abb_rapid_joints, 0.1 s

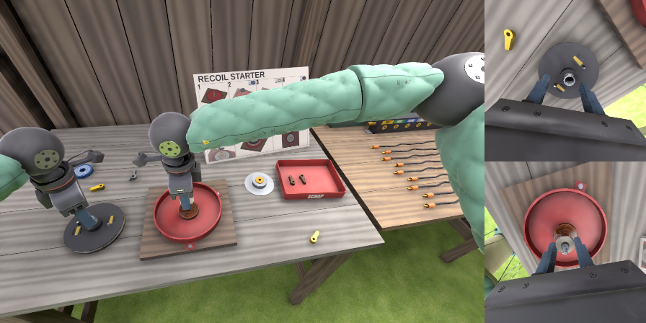R joints 119 6 -107 97 -63 75 -6, 652 217 85, 0 0 -100, 100 -1 0, 35. L joints 125 72 -118 114 101 -91 -20, 661 465 66, 0 0 -100, -86 -50 0, 58. Torso joints 465. Base. Camera 301 167 560, 69 -18 -70, -20 -98 6
T_ROB_R: MoveAbsJ [118.5,6.4,-106.7,97.4,-63.0,74.6,-6.2], vmax, fine, tool0;
T_ROB_R: g_MoveTo 34.7;
T_ROB_L: MoveAbsJ [125.0,72.2,-117.7,113.8,101.1,-90.9,-20.5], vmax, fine, tool0;
T_ROB_L: g_MoveTo 57.9;
Set_torso [465.2];
Set_base [0.0,0.0,0.0];

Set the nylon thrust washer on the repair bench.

T_ROB_R: MoveAbsJ [121.6,7.8,-104.8,96.5,-59.7,77.8,-7.9], vmax, fine, tool0;
T_ROB_R: g_MoveTo 0.4;
T_ROB_L: MoveAbsJ [125.4,68.4,-118.1,106.1,102.9,-91.3,-25.0], vmax, fine, tool0;
T_ROB_L: g_MoveTo 75.9;
Set_torso [464.1];
